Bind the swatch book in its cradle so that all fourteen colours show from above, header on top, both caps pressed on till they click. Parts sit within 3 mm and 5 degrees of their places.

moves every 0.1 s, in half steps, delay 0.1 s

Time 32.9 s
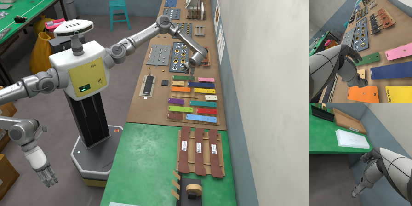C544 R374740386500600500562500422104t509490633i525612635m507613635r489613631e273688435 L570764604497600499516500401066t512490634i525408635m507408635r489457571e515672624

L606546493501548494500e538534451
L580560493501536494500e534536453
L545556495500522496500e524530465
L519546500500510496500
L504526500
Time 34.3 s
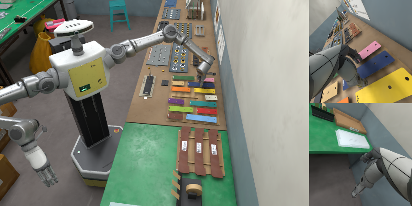C544 R374740386500600500562500422104t509490633i525612635m507613635r489613631e273687435 L588780602500600500488500401066t512490634i525408635m507408635r489457571e523681613

L500526500t501493500i500507500m500507500
L500520500t502491500i500510500m500510500
Lt501495500i500502500m500506500
Lt500496500i500502500m500501500r500500499
Lt500491499i500504499m500503499r500500497
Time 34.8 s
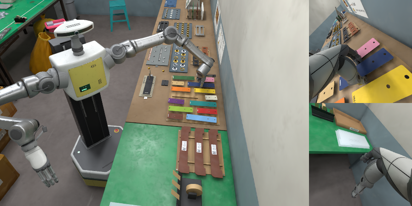C544 R374740386500600500562500422104t509490633i525612635m507613635r489613631e273687435 L589784602500600500487500401049t513482634i525416635m507417635r489457571e524683612

Lt501486498i500507499m500506498
Lt500488498r500500497
L499494502t501487498i499508500m500508499r500500497
L497484501t500487498i499508499r500500497
L496460500t500487498r500499497
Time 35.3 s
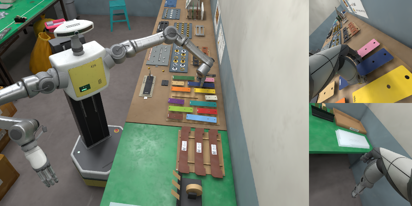C544 R374740386500600500562500422104t509490633i525612635m507613635r489613631e273687435 L589783602500600500487500401046t514480634i525418636m507418635r489457566e524683612

L490438501500496500500t501486498r500499497
L463418503500484500500t501486497r500499497
L431410504500472500500t501486497r500499497
L404424506499460502500t501486497
L385448506499452502500t501486498r500499498
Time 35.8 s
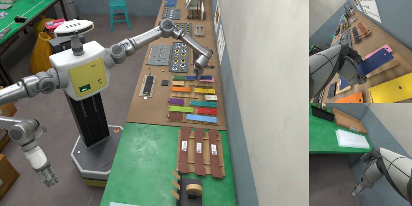C544 R374740386500600500562500422104t509490633i525612635m507613635r489613631e273687435 L576763603501600500506500400045t514480634i525419635m507418635r489455561e516672622

L375468507499446502500t501486498r500499499
L371478507499444502500t501486498
L370486508500444504500t501486498r500499500
L370490508500444504500t501486498i500506499
L368492507500442504500t501486498
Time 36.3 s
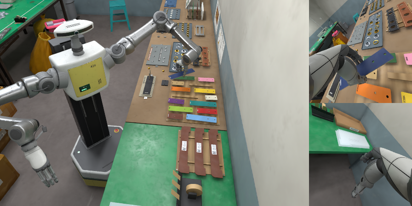C544 R374740386500600500562500422104t509490633i525612635m507613635r489613631e273688435 L545758605501600500549499413046t514480634i525419635m507419635r489453560e506666632

L367496509500442504500t501486498e449478541
L367498509498442503500t501486498e443482542
L368500507498444503500t501486498e439478542
L370502508498444503500t501486498e435476537
L371504507498444503500t501486498e429472534
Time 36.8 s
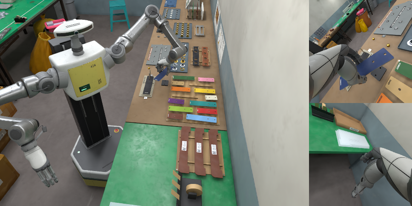C544 R374740386500600500562500422104t509490633i525612635m507613635r489613631e273688435 L507757607501600500588499453046t514480634i526419635m507418635r489453560e488658645

L381508506499448502500t501486497e432476530
L394514507499454502500t501486497e440480524
L426518506498468503500t501486498e464488513
L456520503498480503500t501486498e485496505
L479516503499490502500t501486498
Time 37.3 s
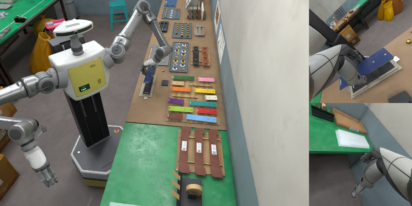C544 R374740386500600500562500422104t509490633i525612635m507613635r489613631e273688435 L484761608501600500599499486046t514480634i526419635m507418635r489453560e475654651

L492508502499496502500t501486498
L496502502t501486498
Lt501486498
Lt501486498
Lt501486498
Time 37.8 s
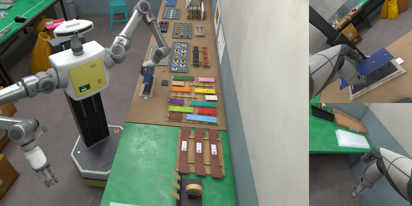C544 R374740386500600500562500422104t509490633i525612635m507613635r489613631e273688435 L483762608500600500599500488046t514480634i526419635m507418635r489453560e475654651

Lt501486498
Lt501486498
Lt501486498
L499500502t501486498
Lt501486498
Lt501486498
Lt501486498
Lt501486497
L499504502500498500500t501486497
L502514501t501486498
L502518501500498500500t501486498
L502516501t501486498
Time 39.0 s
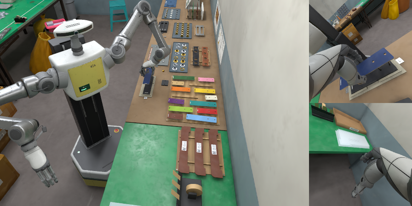C544 R374740386500600500562500422104t509490633i525612635m507613635r489613631e273688435 L483765608500600500599500489046t514480634i526419635m507418635r489453560e477655650

L499514502t501486498
L499514502t501486498
L499526502t501486498m499507498
L499544502t501486498
L500558500t501486498
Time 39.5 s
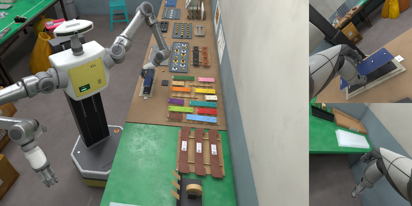C544 R374740386500600500562500422104t509490633i525612635m507613635r489613631e273688435 L484771608500600500599500489046t514480634i526419635m507418635r489453560e484657647

L499562502t501485497
L499548502t501485497
L499524502t501485497i499506499
L497506501t501486498m500507498
Lt501486498
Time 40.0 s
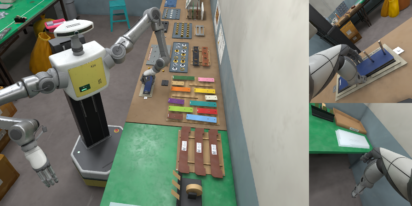C544 R374740386500600500562500422104t509490633i525612635m507613635r489613631e273688435 L484783608499600500599501489045t514480634i526419635m507418635r489453560e493662643

Lt501486498
L499500502t501485498
Lt501485498
L499502502t501493499i500503500m500503499
Lt500500499i500501500m500501500
Lt500501500i500499500m500499500
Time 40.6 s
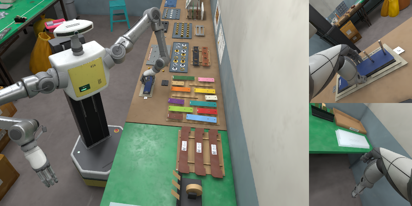C544 R374740386500600500562500422104t509490633i525612635m507613635r489613631e273688435 L484783608500600500599500489047t513481634i526418635m507418635r489453560e493662643

L499500502
L499496502t500500501i500499500m500499500
L499492502t500501500i500498500m500499500
L500478500t499505499i500495500m500495500
L501454498t499507499i500492500m500492500r500502505
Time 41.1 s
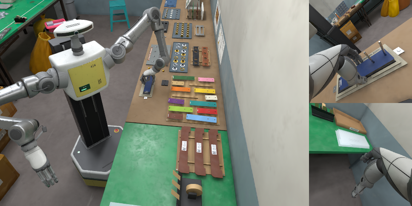C544 R374740386500600500562500422104t509490633i525612635m507613635r489613631e273688435 L484781608500600500599500489053t513484634i526415635m507415635r489453560e491661644

L517434480500510500500t499506500
L543426454500524500500r500501506
L568436429500534500500r500501506
L583456413500542500500i500499500r500501505
L589474407500546500500m500499501
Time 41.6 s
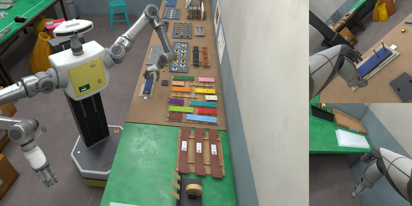C544 R374740386500600500562500422104t509490633i525612635m507613635r489613631e273688435 L494765597500600500596500471065t512490634i526409635m507409635r489456569e490659644

L590484405500546500500r500501502
L589488402501546498500
L589490402501548498500
L590494401499548497500e577536399
L589496402499548497500e567530393
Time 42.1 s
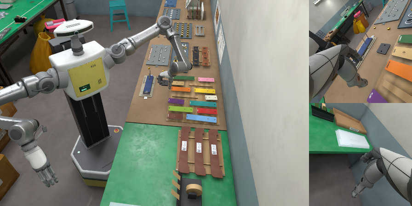C544 R374740386500600500562500422104t509490633i525612635m507613635r489613631e273688435 L519762571499600500574501433066t512490634i526408635m507408636r489457572e514671624

L592496402499548497500e558530388
L589500402499548497500e548528389
L589502402499548497500e540526386
L589504402499548497500e531522390
L589508402499548497500e524522385
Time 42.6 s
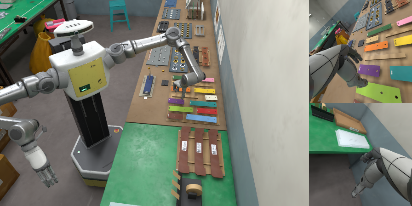C544 R374740386500600500562500422104t509490633i525612635m507613635r489613631e273687435 L546762543499600500535501406066t512490634i526408635m507408636r489457572e530680590

L589510402499548497500
L588516404499546497500
L588524404498546496500
L579538415498544496500
L565552430498536496500
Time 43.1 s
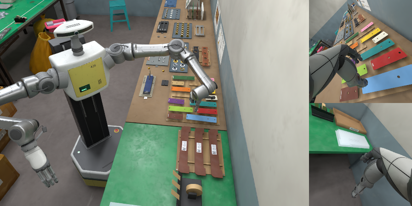C544 R374740386500600500562500422104t509490633i525612635m507613635r489613631e273687435 L569768518498600501494500400066t512490634i526408635m507408636r489457572e532687562

L547558451499526494500
L525552475499514494500
L508536491
L501518498498502499500
L500506500498502499500
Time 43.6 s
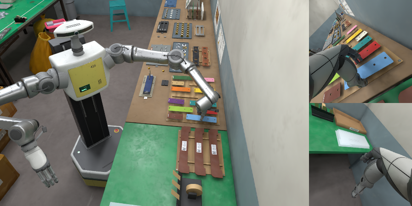C544 R374740386500600500562500422104t509490633i525612635m507613635r489613631e273687435 L576780511499600500482500402066t512490634i526408635m507408636r489457572e531695553

hold
hold
hold
L499512502t501496500i500504500m500504500
L501526503t501493500i500508500m500507500
L501522503t502490500i500510500m500510499
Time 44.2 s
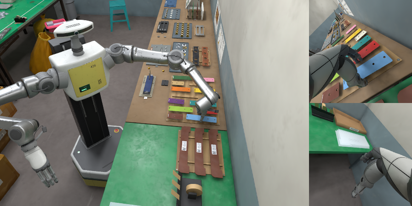C544 R374740386500600500562500422104t509490633i525612635m507613635r489613631e273687435 L576781511500600500482500402064t512489634i526409635m507409636r489457572e531695552

Lt502490500i500505500m500505499
Lt501497500i500505500m500505500
Lt500501500i500501500m500501500
Lt500495499i499504499m500503499r500499498
Lt501487498i499505499m500505498r500500497
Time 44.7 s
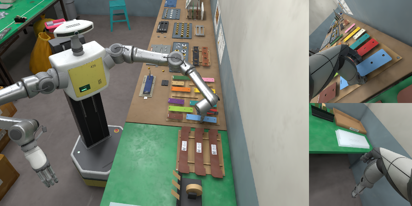C544 R374740386500600500562500422104t509490633i525612635m507613635r489613631e273687435 L576784511500600500482500402048t513482634i526418635m507418635r489457572e530697552

L499492502t501485498i499506500r500500497
L499484502t501485498i500507500m500507499r500500497
L497458505t501486498i500508499r500500497
L490432513500496500500t501487498r500500497
L465416537500482500500t501486498r500499497
